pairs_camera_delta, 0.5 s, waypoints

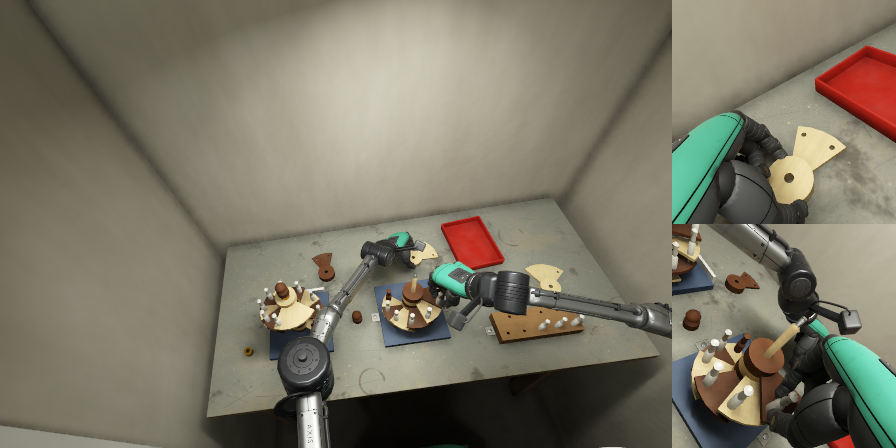R 241 173 773, 4 60 80, -54 -66 53, 5, tips 15 32 124, 16 60 126, 7 45 63, -10 43 56, -22 42 51. L 231 99 996, 52 57 63, -15 79 -59, 27, tips 15 -17 124, 15 -75 125, 6 -44 72, -10 -40 64, -21 -39 58. Base. Camera 1741, -12 -61 -79

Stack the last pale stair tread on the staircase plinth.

R: position x=+12 y=-42 z=-60 rotation rx=-0.1 ry=-0.6 rz=-1.1 grip=+7 thumb thumb_x=+0 thumb_y=-5 thumb_z=+0 index index_x=-1 index_y=+7 index_z=-1 middle middle_x=+0 middle_y=-2 middle_z=+8 ring ring_x=+0 ring_y=-2 ring_z=+7 little little_x=+0 little_y=-2 little_z=+6 | L: position x=-8 y=-28 z=-49 rotation rx=-0.1 ry=-0.2 rz=-0.4 grip=-15 thumb thumb_x=+2 thumb_y=-28 thumb_z=-7 index index_x=+4 index_y=+28 index_z=-8 middle middle_x=+0 middle_y=+0 middle_z=-6 ring ring_x=+0 ring_y=+0 ring_z=-4 little little_x=+1 little_y=+0 little_z=-4 | base forward=+0 left=+0 turn_left=+0.0
